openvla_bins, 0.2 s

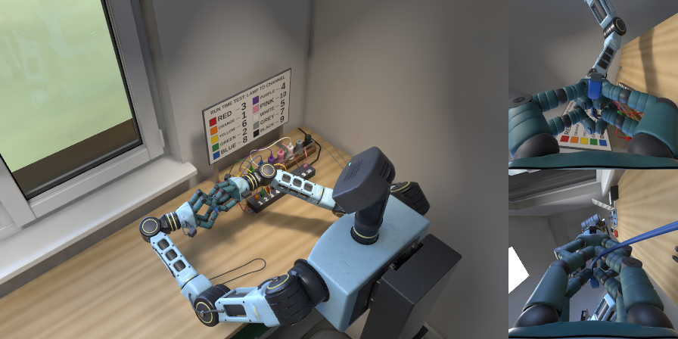R -137 107 1377, -80 41 -44, 9 81 58, 0, tips 19 -3 132, 19 8 132, -19 7 131, -19 -8 131. L -119 114 1363, 90 -32 29, 9 79 60, 20, tips 19 18 109, 19 -18 109, -19 -18 109, -19 18 109. Base. Camera 1294, -2 -71 -70

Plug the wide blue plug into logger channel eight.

128 128 128 128 128 128 1 128 128 128 128 128 128 128 128 128 128 128 128 126 128 127 128 128 128 46 128 128 128 128 128 128 128 128 128 128 128 128 128 128 128
